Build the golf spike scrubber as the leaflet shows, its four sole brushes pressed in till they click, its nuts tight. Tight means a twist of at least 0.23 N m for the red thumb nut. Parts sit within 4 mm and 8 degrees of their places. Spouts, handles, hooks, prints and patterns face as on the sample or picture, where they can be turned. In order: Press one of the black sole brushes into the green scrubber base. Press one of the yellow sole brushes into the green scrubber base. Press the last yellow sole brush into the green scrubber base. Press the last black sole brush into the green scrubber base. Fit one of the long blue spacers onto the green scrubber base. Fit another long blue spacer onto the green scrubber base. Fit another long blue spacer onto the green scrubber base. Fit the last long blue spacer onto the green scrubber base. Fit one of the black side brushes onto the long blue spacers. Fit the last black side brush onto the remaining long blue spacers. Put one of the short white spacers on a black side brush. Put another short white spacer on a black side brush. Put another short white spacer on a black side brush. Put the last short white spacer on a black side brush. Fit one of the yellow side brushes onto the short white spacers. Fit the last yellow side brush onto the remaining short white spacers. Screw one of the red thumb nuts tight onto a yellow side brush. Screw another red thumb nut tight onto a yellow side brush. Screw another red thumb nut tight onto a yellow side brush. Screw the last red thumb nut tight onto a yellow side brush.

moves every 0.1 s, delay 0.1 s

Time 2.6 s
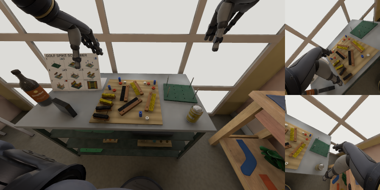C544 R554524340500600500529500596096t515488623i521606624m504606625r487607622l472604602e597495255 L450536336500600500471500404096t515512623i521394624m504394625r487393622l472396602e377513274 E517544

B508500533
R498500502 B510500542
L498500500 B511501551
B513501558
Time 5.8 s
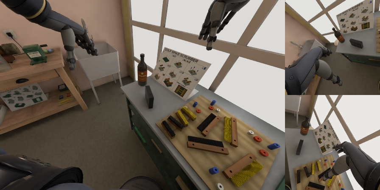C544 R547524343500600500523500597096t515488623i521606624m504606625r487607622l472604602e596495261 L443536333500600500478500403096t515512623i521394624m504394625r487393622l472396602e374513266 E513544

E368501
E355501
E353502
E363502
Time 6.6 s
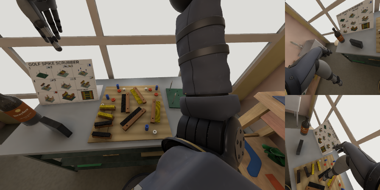C544 R424523329500600500426500568096t515488623i521606624m504606625r487607622l472604602e519494331 L382536234500600500574500433096t515512623i521394624m504394625r487393622l472396602e407513141 E453544

hold
hold
hold
hold
hold
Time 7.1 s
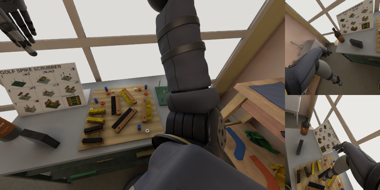C544 R416523323500600500421500561096t515488623i521606624m504606625r487607622l472604602e510494333 L382536224500600500579500439096t515512623i521394624m504394625r487393622l472396602e415513133 E448544

hold
Rr500499500
Ri501500500m501500500r500480501l501492504
Ri502500500m502500500r501448487l503463506
Ri502500500r502438457l507439486
Rr502460448l506448460
Rr502488463l504475456
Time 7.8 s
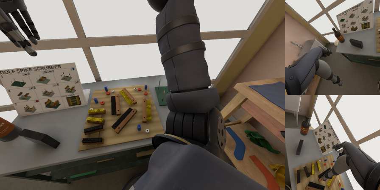C544 R416523323500600500421500561096t515488623i523605624m506606625r489552605l475563606e510494333 L382536224500600500579500439096t515512623i521394624m504394625r487393622l472396602e415513133 E448544

Rr501499488l500497472
Rr500500498l500500492
Rr500500498l501500498
R500501499499500500500r500500498l501500498
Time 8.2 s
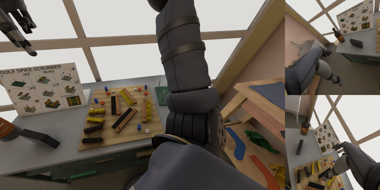C544 R416523323500600500421500561096t515488623i523606624m506606625r490540570l478538562e510494333 L382536224500600500579500439096t515512623i521394624m504394625r487393622l472396602e415513133 E448544

R498504497497500501500r500500498
R496507494494501501500r500500498
R494511491491501502500l500501499
R491514487488502503500
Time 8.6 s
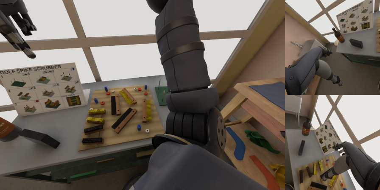C544 R415525321499600495421502561096t515488623i523606624m506606625r490540567l479538560e510495334 L382536224500600500579500439096t515512623i521394624m504394625r487393622l472396602e415513133 E448544

R490517483484503503500
R489519479480504503500e494510508
R489520476477505503500e494512509
R489520473474506502500e493516511
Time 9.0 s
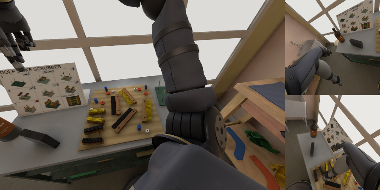C544 R410532313494596472423513563096t515488623i523606624m506606625r490540566l479539559e508500337 L382536224500600500579500439096t515512623i521394624m504394625r487393622l472396602e415513133 E448544

R489520470470508501500e492519513
R489518468466510500500e492521514
R489516468463512498500e493522514
R489512469461515495500e493524514
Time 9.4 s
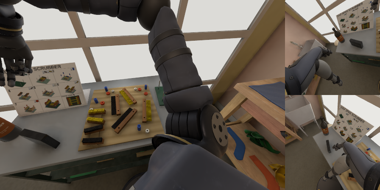C544 R405540298487575435431540560096t515488623i523606624m506606625r490540566l479539559e504507342 L382536224500600500579500439096t515512623i521394624m504394625r487393622l472396602e415513133 E448544

R490507470458517493500e493526514
R489504472456518490500
R488500477454520487500
R487496483453521484500
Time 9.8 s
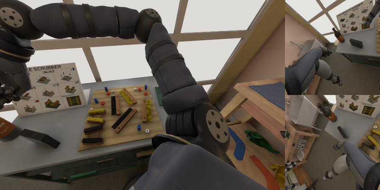C544 R400542284472526408450578537096t515488623i523606624m506606625r490540566l479539559e501518348 L382536224500600500579500439096t515512623i521394624m504394625r487393622l472396602e415513133 E448544

R486495489452522481500
R485495494450523478500
R483496500450523476500
R482498506449522474500
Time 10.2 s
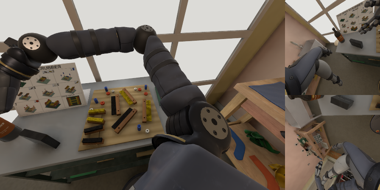C544 R392538279441474423480596482096t515488623i523606624m506606625r490540566l479539559e499529352 L382536224500600500579500439096t515512623i521394624m504394625r487393622l472396602e415513133 E448544

R482502509449521472500
R482507512449521470500
R484511513449521469500
R486516514449521470500
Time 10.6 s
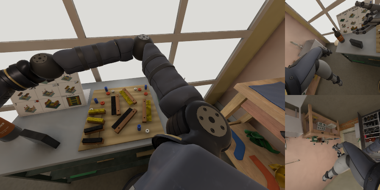C544 R383538284409466475499561421096t515488623i523606624m506606625r490540566l479539559e497535353 L382536224500600500579500439096t515512623i521394624m504394625r487393622l472396602e415513133 E448544

R488521513449522470500e493510499
R491526512450522470500e493506498
R494528511451523471500e492503497
R498530508452524473500e491501496
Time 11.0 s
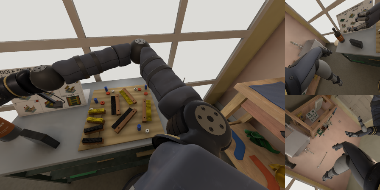C544 R377549292402511518481493402096t515488623i523606624m506606625r490540566l479539559e494539352 L382536224500600500579500439096t515512623i521394624m504394625r487393622l472396602e415513133 E448544

R502531506454525474500e491498495
R505532505457526475500e491497495
R509532503459528477500e490496494
R513532503462530478500e490495493
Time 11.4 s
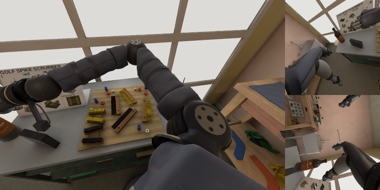C544 R378565295427563525437451440096t515488623i523606624m506606625r490540566l479539559e490539350 L382536224500600500579500439096t515512623i521394624m504394625r487393622l472396602e415513133 E448544

R516531502466531480500e490495493
R519529502470532481500e490492492
R521526502474532483500e490492492
R523524503477533484500e491492492
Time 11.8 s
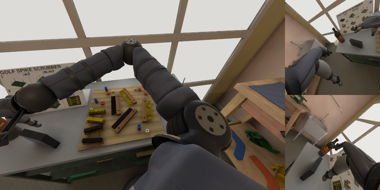C544 R386580296460591509409459503096t515488623i523606624m506606625r490540566l479539559e486537348 L382536224500600500579500439096t515512623i521394624m504394625r487393622l472396602e415513133 E448544

R525523503481533486500e491493492
R527521504485532487500e492494493
R528517504488531488500e492494493
R528514504491530490500e492494492
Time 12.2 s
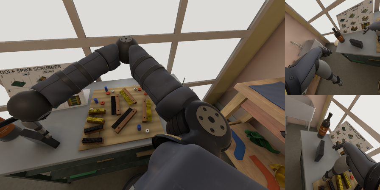C544 R398590297481598495418487555096t515488623i523606624m506606625r490540566l479539559e483534345 L382536224500600500579500439096t515512623i521394624m504394625r487393622l472396602e415513133 E448544

R528511505495529491500e493495493
R527509505497526492500e493496493
R525506505499524493500e494495494
R524504505501522494500e494496494
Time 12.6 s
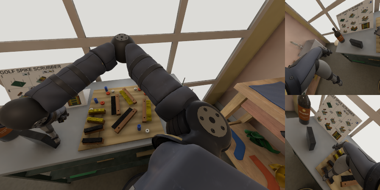C544 R411595299491599491448504586096t515488623i523606624m506606625r490540566l479539559e480532342 L382536224500600500579500439096t515512623i521394624m504394625r487393622l472396602e415513133 E448544

R522503505502519495500e495497495
R520501505502517496500e496498496
R518500504503515496500e496497496
R515499503503512497500
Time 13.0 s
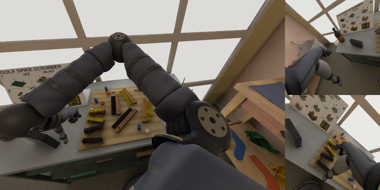C544 R421597301496600494477505597096t515488623i523606624m506606625r490540566l479539559e478531340 L382536224500600500579500439096t515512623i521394624m504394625r487393622l472396602e415513133 E448544

R512499503503509498500
R509499503502507498500
R506499502502505498500
R504500501501503499500
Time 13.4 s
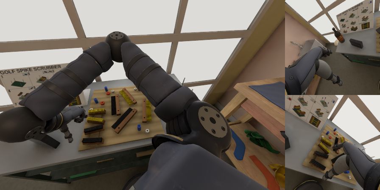C544 R427597302499600499492501600096t515488623i523606624m506606625r490540566l479539559e477530339 L382536224500600500579500439096t515512623i521394624m504394625r487393622l472396602e415513133 E448544

hold
hold
hold
R500501500t500507501i500489501m500492500e500496498
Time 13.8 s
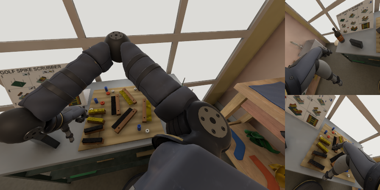C544 R428597303500600500495500600096t515488623i523606624m506606625r490540566l479539559e477530339 L382536224500600500579500439096t515512623i521394624m504394625r487393622l472396602e415513133 E448544

R500505500t500512501i500485501m500488500e499495497
R500520500t500512501i500487500m500488500e495506498
R500536500t500512500i501489500m500488500e491518499
R500545500t500513500i501488500m500488500
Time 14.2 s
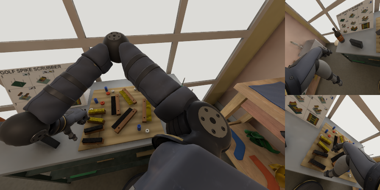C544 R428603303500600500495500600076t515500624i523590625m506594625r490540566l479539559e476530338 L382536224500600500579500439096t515512623i521394624m504394625r487393622l472396602e415513133 E448544

R500546500t500512500i500488500m500488500
R500545500t500512500i500488500m500488500
R500541499t500511500i500488500m500488500
R501532499t500510500i500495500m500488500e493518496
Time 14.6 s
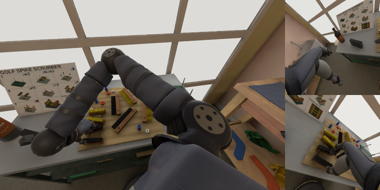C544 R428623303500600500494500600045t515516624i524574625m506578625r490540566l479539559e471542337 L382536224500600500579500439096t515512623i521394624m504394625r487393622l472396602e415513133 E448544

R501522500t500508500i500496500m501495500e495511496
R500512500t500503500m501496500
Rt500499500i500499500m500499500
Rt500506499i499496499m500495499r500501499
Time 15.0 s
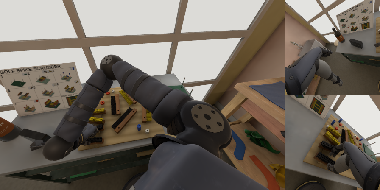C544 R428631303500600500494500600030t515524624i524568625m507569625r490540566l479539559e469547336 L382536224500600500579500439096t515512623i521394624m504394625r487393622l472396602e415513133 E448544

Rt500502500i500499500m500499500r500501500
Rt500506499i500497500m500497499r500500499
Rt500499500i500502500m500502500r500500501
R501503501
R501510501i500502500
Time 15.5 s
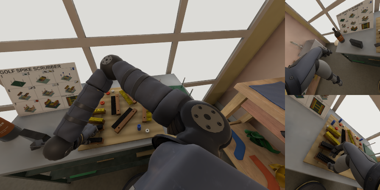C544 R428630303500600500494500600023t515528624i524566625m506566625r490540566l479539559e469547336 L382536224500600500579500439096t515512623i521394624m504394625r487393622l472396602e415513133 E448544

R501515501
R501516500
R500511500
R500505500
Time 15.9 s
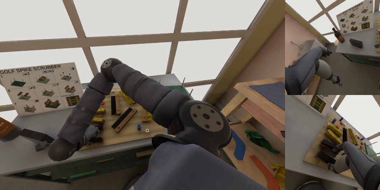C544 R428636303500600500494500600027t515526624i524568625m507568625r490540567l479539559e469551336 L382536224500600500579500439096t515512623i521394624m504394625r487393622l472396602e415513133 E448544

hold
hold
hold
Rt500504500i500496500m500496500
hold
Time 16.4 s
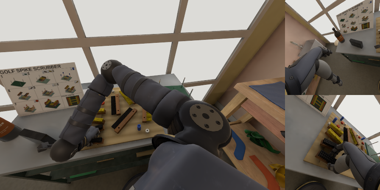C544 R428637303500600500494500600027t515526624i524568625m507568625r490540567l479539559e468552336 L382536224500600500579500439096t515512623i521394624m504394625r487393622l472396602e415513133 E448544

Rt500504500i500496500m500495500
Rt500504500i500495500m500495500
Rt500499500i500495500m499500500
Rt500505499i500498499m500498499r500500499
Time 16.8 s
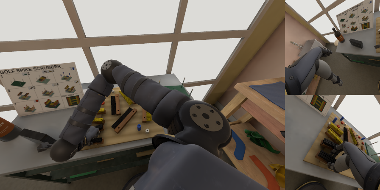C544 R428637303500600500494500600020t515529625i524563626m507563626r490540567l479539559e468552336 L382536224500600500579500439096t515512623i521394624m504394625r487393622l472396602e415513133 E448544

Rt501513496i499497498m500496497r500500497l500500498
Rt502519494i499495498m500493497
R501494500t502516495i499493498r500500497l501500497
R502482501i499492498m499492498r500500497
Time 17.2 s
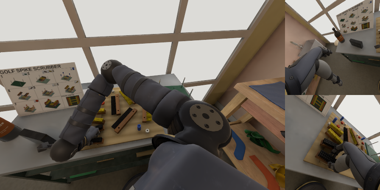C544 R428637303500600500494500600018t515531624i524564625m507564625r490540564l479539557e468552336 L382536224500600500579500439096t515512623i521394624m504394625r487393622l472396602e415513133 E448544

R505470507m499491497r500500497l501500498e510478508
R512462516r500500497l500500498e521471516
R521465526e532472523
R528475535m500492497r500500497l500500498e542479528
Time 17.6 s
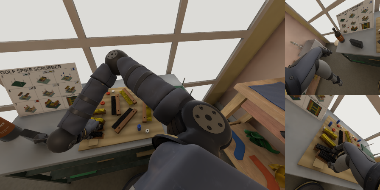C544 R432624308500600500494500600017t515531624i524563625m506563625r491540560l479540555e474544340 L382536224500600500579500439096t515512623i521394624m504394625r487393622l472396602e415513133 E448544

R531484541e547485527
R532491543r500501498l500501498e552489526
R533493543e555493523
R534493541e557496519
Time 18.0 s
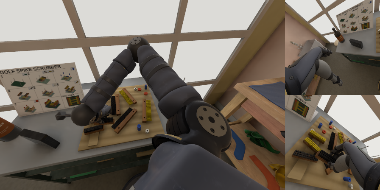C544 R445618325500600499494501600017t515531624i524563625m506563625r491540558l479540552e494536352 L382536224500600500579500439096t515512623i521394624m504394625r487393622l472396602e415513133 E448544

R535494540r499501499l500501499e560497515
R536494540e564500511
R537493538500499500500e569510507
R539494537r500501499e572520502
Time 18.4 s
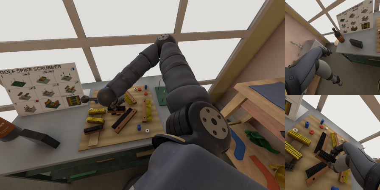C544 R460615343500600499494501600017t515531624i524563625m506563625r490541557l478541551e521536359 L382536224500600500579500439096t515512623i521394624m504394625r487393622l472396602e415513133 E448544

R540494536e572527495
R542493535501500500500
R544493532
R545493530
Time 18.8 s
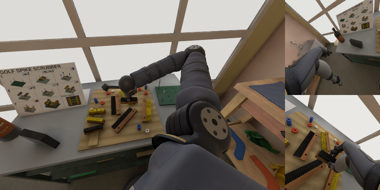C544 R478612359500600500493500600017t515531624i524563625m506563625r490542556l478541551e553545357 L382536224500600500579500439096t515512623i521394624m504394625r487393622l472396602e415513133 E448544

R546493527
R547493526
R548494523
R549493521500499500500
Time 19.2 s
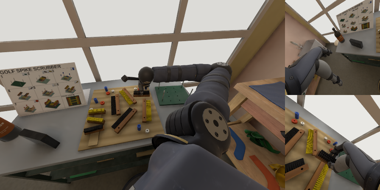C544 R498609371500600500493500600017t515531624i524563625m506563625r490542556l478541551e579558343 L382536224500600500579500439096t515512623i521394624m504394625r487393622l472396602e415513133 E448544

R551493519e534530455
R552493516
R552494513
R552494511501500499500
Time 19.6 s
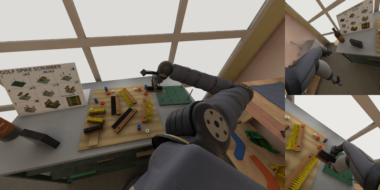C544 R521606379499600499492501600017t515531624i524563625m506563625r490542556l478541551e595571324 L382536224500600500579500439096t515512623i521394624m504394625r487393622l472396602e415513133 E448544

R552493509e515516461
R553494507e511516463
R552500507500499500500e509512465
R550510507e508508467
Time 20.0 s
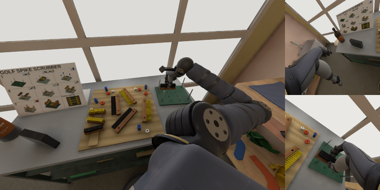C544 R544604383500600500492500600017t515531624i524563625m506563625r490542556l478541551e602578307 L382536224500600500579500439096t515512623i521394624m504394625r487393622l472396602e415513133 E448544

R543524506e505508471
R531538504e502511476
R520547503
R515551502e503497487
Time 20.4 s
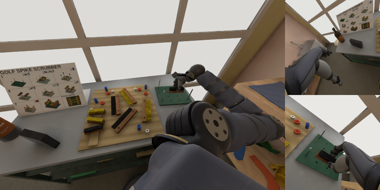C544 R560616385499600500491500600017t515531624i524563625m506563625r490542556l478541551e604581294 L382536224500600500579500439096t515512623i521394624m504394625r487393622l472396602e415513133 E448544

R511545501e506484494
R506535500e506483499
R502522500e503489503
hold
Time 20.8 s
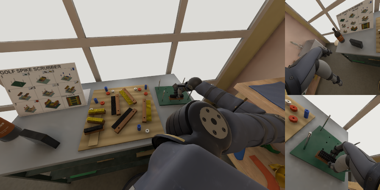C544 R564634385500600500491500600017t516531624i524563625m506563625r490542556l478541551e606578291 L382536224500600500579500439096t515512623i521394624m504394625r487393622l472396602e415513133 E448544

R499501500
hold
hold
R500501500500499500500
R500504501500498500500e502492503
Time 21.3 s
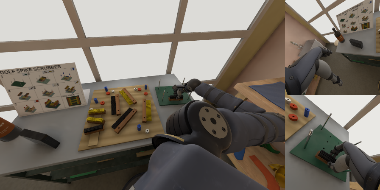C544 R564635385500600500491500600017t516531624i524563625m506563625r490542556l478541551e606577292 L382536224500600500579500439096t515512623i521394624m504394625r487393622l472396602e415513133 E448544

R500506501500498500500e502489505
R500506500e501491505
R500506500e501492504
R500506500e501494503
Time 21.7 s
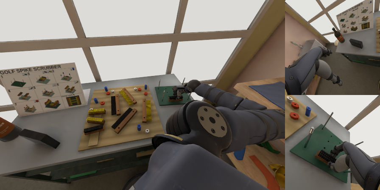C544 R564638385500600500489500599017t516531624i524563625m506563625r490542556l478541551e607573293 L382536224500600500579500439096t515512623i521394624m504394625r487393622l472396602e415513133 E448544

Re500498502
R500502500
R500501500
Rt500515496r500501499
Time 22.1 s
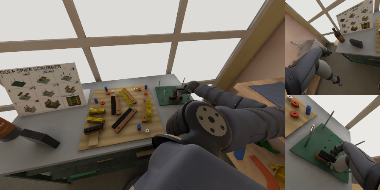C544 R564639386500600500489500599017t516531624i524563625m506563625r490542556l478541551e607572294 L382536224500600500579500439096t515512623i521394624m504394625r487393622l472396602e415513133 E448544

R500502500t500517495i499491497m499491496
R500505500t501519494i498490497
R500508500
R500511500
R501514500i499491497
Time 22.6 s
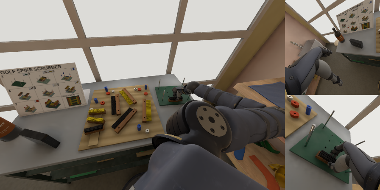C544 R564640386500600501489499599017t514530624i523563625m505562624r490543556l478541551e607572295 L382536224500600500579500439096t515512623i521394624m504394625r487393622l472396602e415513134 E448544

R501517500t503520493
R501521500
R501524500
R501525500
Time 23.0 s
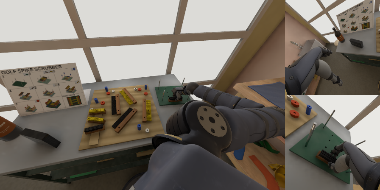C544 R564641387500600502489498599017t514530623i523562624m505561623r490543556l478541551e607573296 L382537224500600500579500439096t515512623i521394624m504394625r487393622l472396602e415513135 E448544

R502524499
hold
hold
R502516499t503519495i499493498m501494500
